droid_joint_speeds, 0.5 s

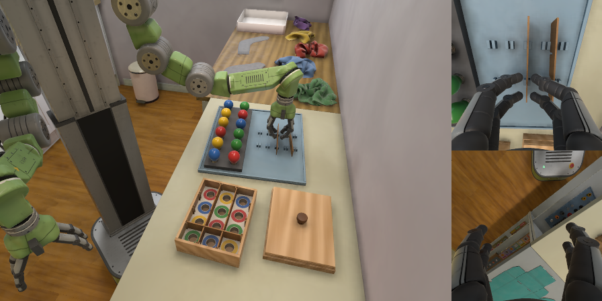R joints 14 -21 72 62 119 149 15, 459 -293 148, 0 0 -100, 0 100 0, 126, tips 18 -74 147, 18 74 147, -18 74 147, -18 -74 147. L joints 45 11 38 54 134 129 -51, 424 542 77, -1 0 -100, 76 65 -1, 12, tips 18 14 146, 18 -14 147, -18 -14 147, -18 14 146. Torso joints 803. Base. Camera 958 -186 784, -56 48 -67, 64 77 0

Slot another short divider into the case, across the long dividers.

[0.00, 0.00, 0.00, 0.00, 0.00, 0.00, 0.00, 0.00, 0.000, 0.000, 0.000, 0.000, 0.000, 0.000, 0.000, 0.000, 0.000, 0.000, 0.000, 0.000, -0.01, 0.04, -0.17, -0.02, 0.14, -0.22, 0.14, 0.90, 0.000, 0.000, 0.000, 0.000, 0.000, 0.000, 0.000, 0.000, 0.000, 0.000, 0.000, 0.000, 0.000, 0.000, 0.000, 0.000]
